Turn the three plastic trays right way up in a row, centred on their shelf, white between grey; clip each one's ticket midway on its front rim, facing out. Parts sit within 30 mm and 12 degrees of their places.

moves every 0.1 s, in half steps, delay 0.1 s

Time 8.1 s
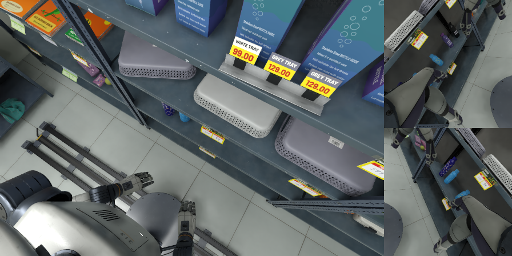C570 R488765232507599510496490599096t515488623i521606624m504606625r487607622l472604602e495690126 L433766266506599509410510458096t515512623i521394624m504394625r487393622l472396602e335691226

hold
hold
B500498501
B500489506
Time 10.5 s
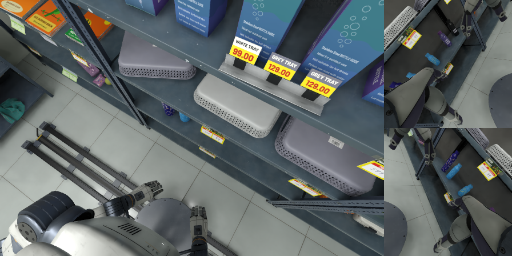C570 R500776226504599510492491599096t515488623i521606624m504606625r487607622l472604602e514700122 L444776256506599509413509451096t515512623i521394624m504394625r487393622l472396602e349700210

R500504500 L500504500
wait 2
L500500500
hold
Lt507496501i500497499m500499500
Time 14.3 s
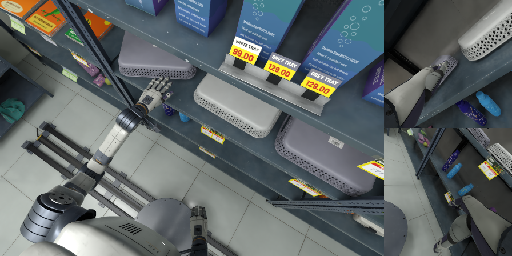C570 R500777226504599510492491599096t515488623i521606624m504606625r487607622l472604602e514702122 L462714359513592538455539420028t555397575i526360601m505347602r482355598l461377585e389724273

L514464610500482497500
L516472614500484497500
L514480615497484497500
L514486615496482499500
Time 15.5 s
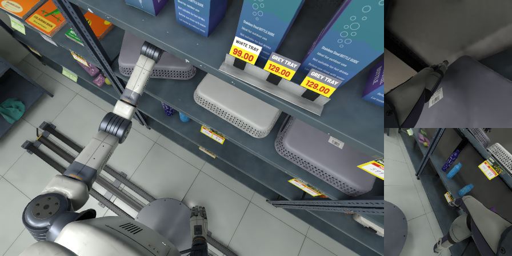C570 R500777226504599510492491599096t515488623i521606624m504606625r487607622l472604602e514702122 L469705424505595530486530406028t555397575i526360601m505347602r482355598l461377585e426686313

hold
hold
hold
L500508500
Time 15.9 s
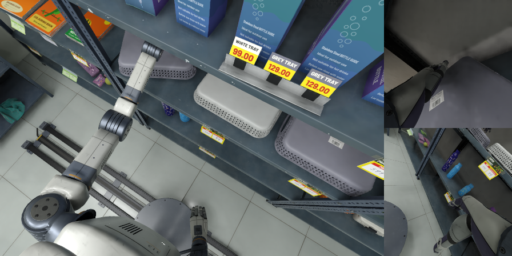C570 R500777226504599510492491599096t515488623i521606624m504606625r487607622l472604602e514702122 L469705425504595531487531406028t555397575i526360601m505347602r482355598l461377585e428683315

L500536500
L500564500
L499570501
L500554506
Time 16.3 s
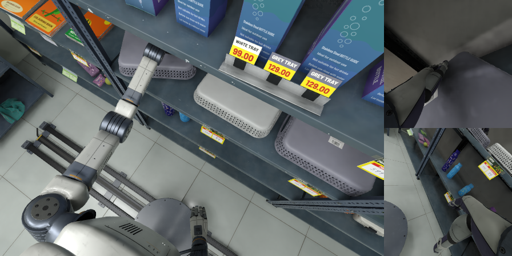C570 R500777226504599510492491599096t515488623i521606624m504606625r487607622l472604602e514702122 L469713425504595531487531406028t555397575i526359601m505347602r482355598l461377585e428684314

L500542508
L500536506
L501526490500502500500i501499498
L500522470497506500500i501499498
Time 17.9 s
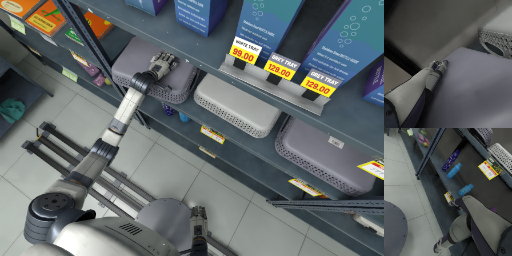C570 R500777226504599510492491599096t515488623i521606624m504606625r487607622l472604602e514702122 L467720395513594531463534413030t555396574i528357594m504345600r482354597l460377585e407711296

Lt502501501m500505505r501502502
L498516490494502503500i499501502r501503503
L497516479494506503500i498501502m501505505r501502501
L495518463494510503500i498501503m501505506r502503502
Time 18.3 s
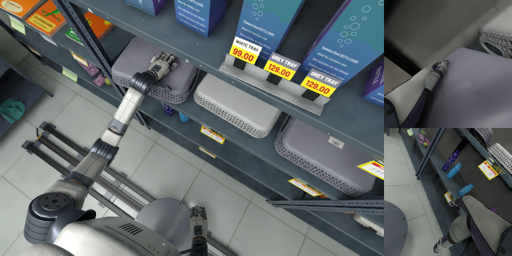C570 R500777226504599510492491599096t515488623i521606624m504606625r487607622l472604602e514702122 L467720394514594531463534414030t556396574i527356595m504346601r482355597l460377585e407711296

L495518449494516503500r502502501
L488518441494518503500t500501501m501505506r502500498
L480518439492520503500r502499497
L476516446492518503500r501498496
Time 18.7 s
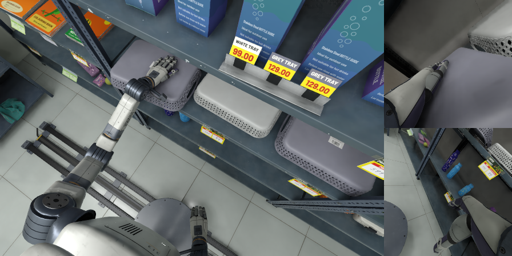C570 R500777226504599510492491599096t515488623i521606624m504606625r487607622l472604602e514702122 L466720385516594530454534418030t556396574i526356596m504346602r482355598l460377585e400714292

L479516457493514505500t500500501r501498495
L486518471494510503500i500502503r501497495
Lr500497494
L498516493i500504504r500501502
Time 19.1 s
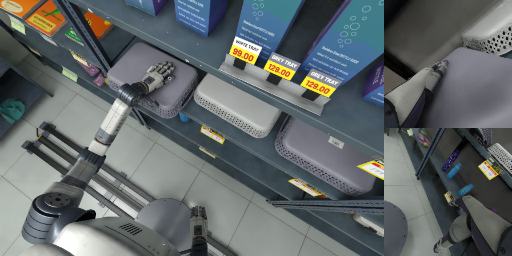C570 R500777226504599510492491599096t515488623i521606624m504606625r487607622l472604602e514702122 L462720378519594528448534422031t556396574i526355595m504345600r483352593l460377585e392716288

Li500505505r499503504
Li500506506m502506507
Li501502502m502506507r500502503
L498516496i501502501
L498506496i501501500
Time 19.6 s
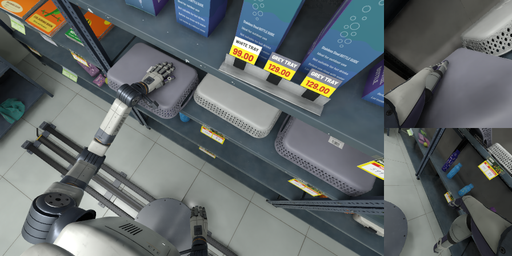C570 R500777226504599510492491599096t515488623i521606624m504606625r487607622l472604602e514702122 L462719377519594528448534422030t556396575i526357597m504346602r482355596l460377585e392716288

L498490496i501502500m502505505r500501501
L498468496t500500499
L495444493m501504504
L483424474i500498498m500501501
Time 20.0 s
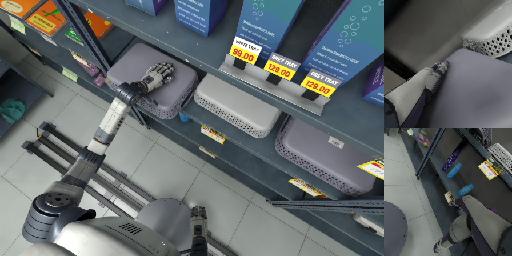C570 R500777226504599510492491599096t515488623i521606624m504606625r487607622l472604602e514702122 L462717377518595526447532421027t556396575i527359599m505350605r483355598l460377585e392715289

L469418451m499497497
L455422433497496497500m499496495
L448434426494490492500
L439448421491484486500m499498498
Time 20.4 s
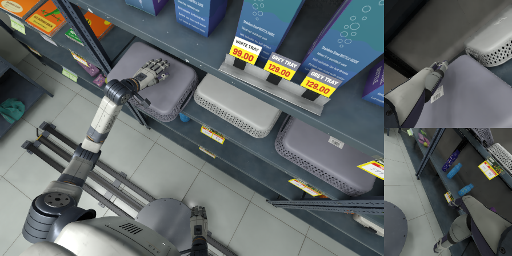C570 R500777226504599510492491599096t515488623i521606624m504606625r487607622l472604602e514702122 L457702369518595526448532421029t555396574i527357596m505349604r483355598l460377585e388712291

L435462420489480482500
L443474429489480482500
L456482447491484486500
L477490471494490492500
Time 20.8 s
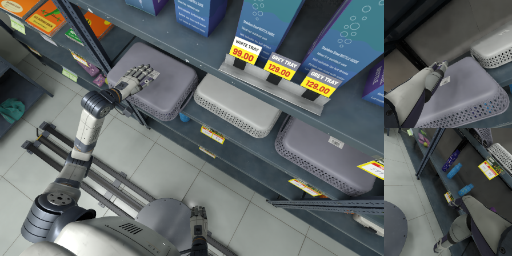C570 R500777226504599510492491599096t515488623i521606624m504606625r487607622l472604602e514702122 L445693353526594523462532413030t556396574i527357596m504346602r483355598l460377585e380715283

hold
hold
hold
hold
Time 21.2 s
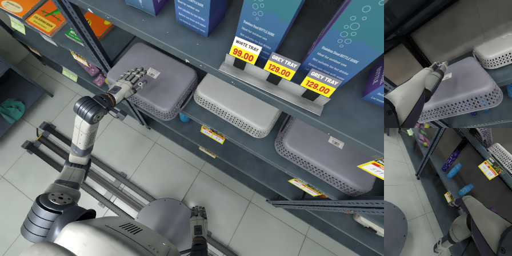C570 R500777226504599510492491599096t515488623i521606624m504606625r487607622l472604602e514702122 L442692350528593522467531411030t556396574i527357596m504347602r483355598l460377585e379716281

hold
Lt501501501i500501502
Lt516514509i498507509m500505505r500501501
Lt523541526i496517516m500516513r501508508l501502502
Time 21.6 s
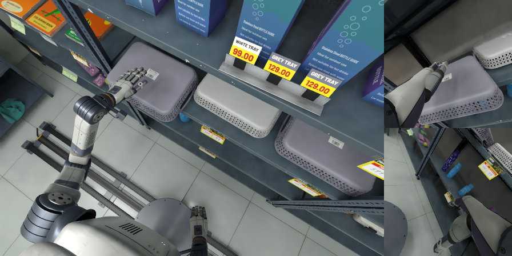C570 R500777226504599510492491599096t515488623i521606624m504606625r487607622l472604602e514702122 L442692350528594522467531411030t556396574i527357597m504347602r483355598l460377585e379716281

Lt507570542i495526521m500531519r503516514l504507508
Lt466589543i496526517m500534515r504531520l509514514
Lt445577526i498518510m500526510r503523514l510515514
Lt454549508i499512505m500517504r502515507l507510508
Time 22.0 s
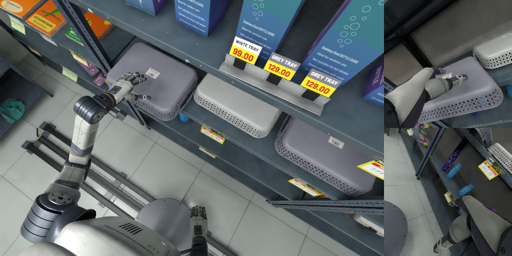C570 R500777226504599510492491599096t515488623i521606624m504606625r487607622l472604602e514702122 L442692350528594522467531411067t568462616i522382619m504376621r485372612l465384593e379716281

Lt473524497m500509502r501510504
Lt487510497l501502502
hold
Ll501501501
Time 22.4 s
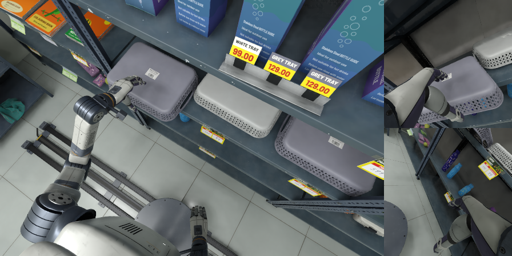C570 R500777226504599510492491599096t515488623i521606624m504606625r487607622l472604602e514702122 L442692350528594522467531411096t519511623i521394624m504393625r487391621l471394601e379716281

hold
Lt499500500
hold
hold
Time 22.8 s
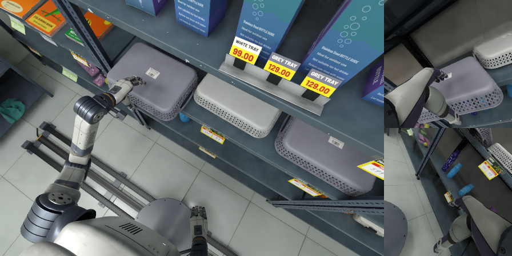C570 R500777226504599510492491599096t515488623i521606624m504606625r487607622l472604602e514702122 L442692350528594522467531411096t515513623i521394624m504393625r487393622l472395602e379716281

hold
hold
hold
hold
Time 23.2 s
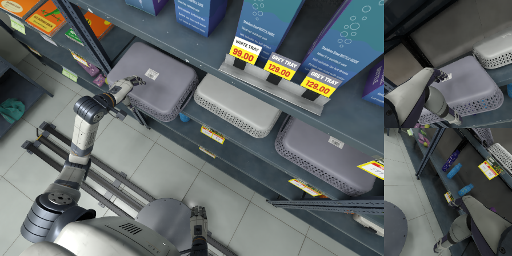C570 R500777226504599510492491599096t515488623i521606624m504606625r487607622l472604602e514702122 L442692350528594522467531411096t515512623i521394624m504393625r487393622l472395602e379716281

hold
hold
L495504493498500493500t500494501i500504501m500504500r500504500l500502501
L492508485495500485500t500483501i500517501m500513500r500512500l501509505e506520470
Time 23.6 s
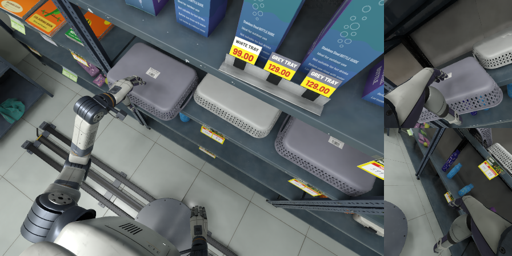C570 R500777226504599510492491599096t515488623i521606624m504606625r487607622l472604602e514702122 L442692350528594522467531411096t515512623i521394624m504393625r487393622l472395602e379716281

L486508477492500474500t500484501m500513500
L481508470488498465500t500487500i500513500m500512500r500511500
L478506464487498461500t500487500i500513500m500512500r500511500l500508503
L477504463487498461500t500488500i500512500m500512500r500511500l500509503
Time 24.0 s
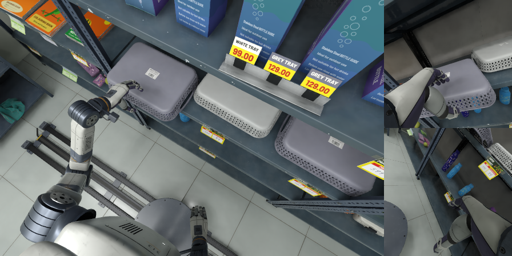C570 R500777226504599510492491599096t515488623i521606624m504606625r487607622l472604602e514702122 L440693346543589517472531409071t515496624i521411625m504407625r487405622l473404607e380721273

L476502464487500461500t500493500i500506500m500512500r500511500l500509502
L476504467485500463500t500496500i500504500m500505500r500506500l500507501
L477508469482500463500t500498500m500505500r500505500l500505500
L479512473481500464500t500495500i500504500m499500500r500504500l500506500
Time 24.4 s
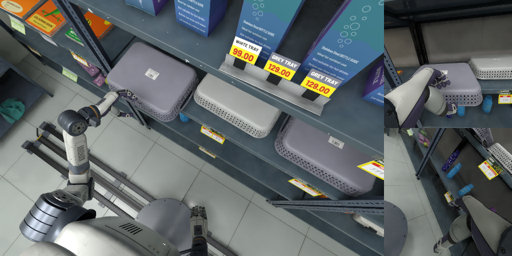C570 R500777226504599510492491599096t515488623i521606624m504606625r487607622l472604602e514702122 L436693338565576509480528406049t515485624i521422625m504420625r487419622l473415609e382726260

L479516478478500464500t500499500i500501500m500502500l500503500
L481518483478500464500t500494500i500503500m500502500l500502500e526514459
L482522487477500466500t500501500i500499500m500502500e518510459
L485526489477500466500e495502458
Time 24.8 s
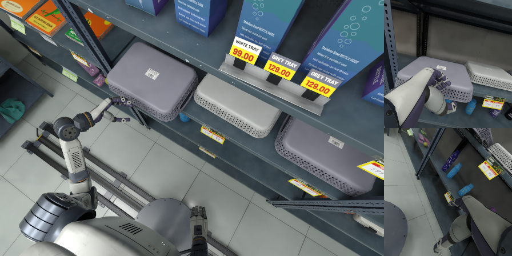C570 R500777226504599510492491599096t515488623i521606624m504606625r487607622l472604602e514702122 L433695333582558500487519403043t515482624i521425625m504422625r487422622l473420609e386730250

L485528492477500466500e479496457
L486530495477500466500e474494460
L487530499477500466500e488496468
L490532502476502467500e489496474
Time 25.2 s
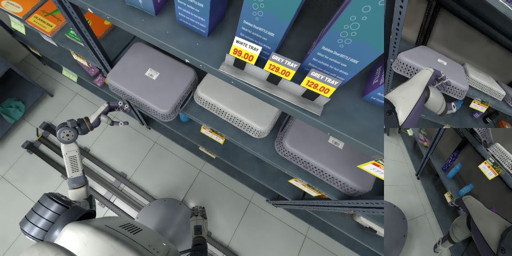C570 R500777226504599510492491599096t515488623i521606624m504606625r487607622l472604602e514702122 L430700331593536492490506401044t515483624i521424625m504423625r487422622l473420609e384730241

L492532503476500467500e489496477
L492532503476500467500e480494477
L492534503476500467500e483494480
L493532505476500467500e495496485
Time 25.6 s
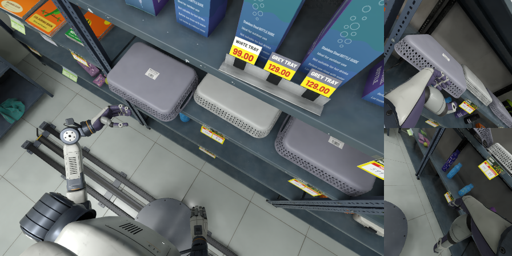C570 R500777226504599510492491599096t515488623i521606624m504606625r487607622l472604602e514702122 L428705331599512488489491401044t515483624i521424625m504423625r487422622l473420609e381729236

L493532505477500469500e494496486
L493532505477500469500e495498488
L492532503476500467500e495498490
L492530503476500467500e494496492
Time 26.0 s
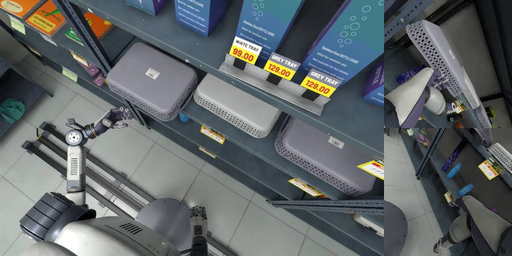C570 R500777226504599510492491599096t515488623i521606624m504606625r487607622l472604602e514702122 L427711332598488488485478404044t515483624i521424625m504423625r487422622l473420609e380728233

L490530505476500467500e500498492
L489528503476500467500e508502494
L490528502476500467500e501500493
L490528502476500467500e497498492
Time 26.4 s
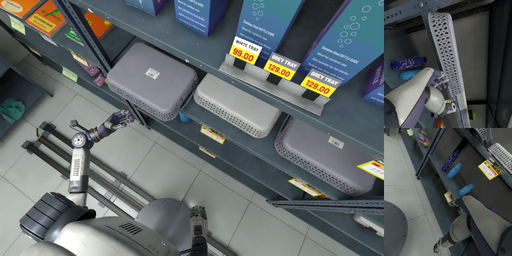C570 R500777226504599510492491599096t515488623i521606624m504606625r487607622l472604602e514702122 L425716333593464492479466408044t515483624i521424625m504423625r487422622l473420609e380728232

L489530503474500469500e497498494
L489530503473500467500e494498495
L492530506474500469500e500500497
L495528509474498469500e511504499
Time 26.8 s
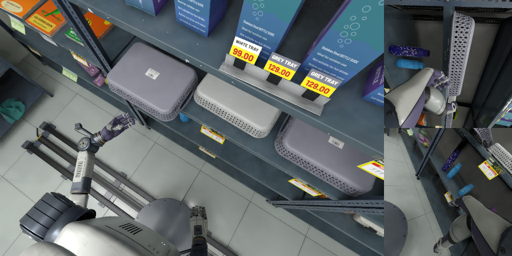C570 R500777226504599510492491599096t515488623i521606624m504606625r487607622l472604602e514702122 L422720334582443500470456416044t515483624i521424625m504423625r487422622l473420609e379727231

L499526516474498469500
L504524520476500470500
L507518519480500474500
L507512517485500481500
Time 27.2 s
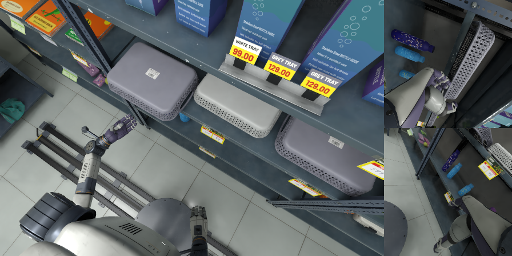C570 R500777226504599510492491599096t515488623i521606624m504606625r487607622l472604602e514702122 L421725337568428512460449424044t515483624i521424625m504423625r487422622l473420609e382729231

L503506511491500489500
hold
hold
hold
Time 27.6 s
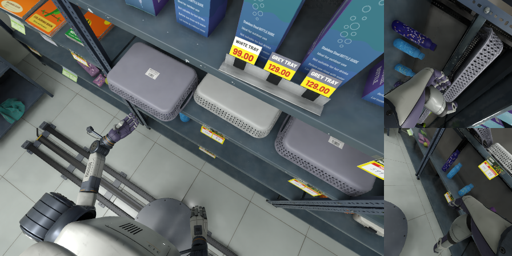C570 R500777226504599510492491599096t515488623i521606624m504606625r487607622l472604602e514702122 L422727340561423518455448428044t515483624i521424625m504423625r487422622l473420609e385730233

L509502517504500498500
L520504537507500495500
L536506562511500491500
L542504576514500491500
